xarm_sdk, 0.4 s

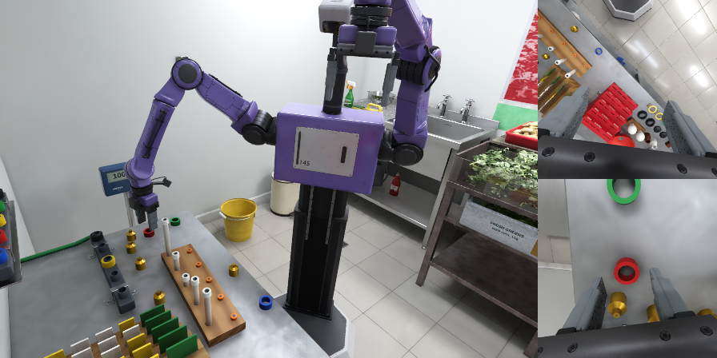R 322 -564 52, 0 0 -100, 34 94 0, 56. L 459 73 581, 0 0 -100, 0 100 0, 94. Base. Camera 1106 77 704, -87 -23 -44, -28 96 4
right.set_servo_cartesian([321.6, -564.1, 52.1, -179.9, 0.0, 159.9])
right.set_gripper_position(508)
left.set_servo_cartesian([459.3, 72.8, 581.3, 180.0, 0.0, -180.0])
left.set_gripper_position(850)
base.move(0.0, 0.0, 0.0)

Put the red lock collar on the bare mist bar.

right.set_servo_cartesian([321.5, -563.8, 37.3, -179.9, 0.0, 159.9])
left.set_servo_cartesian([459.5, 73.7, 581.2, 180.0, 0.0, -180.0])
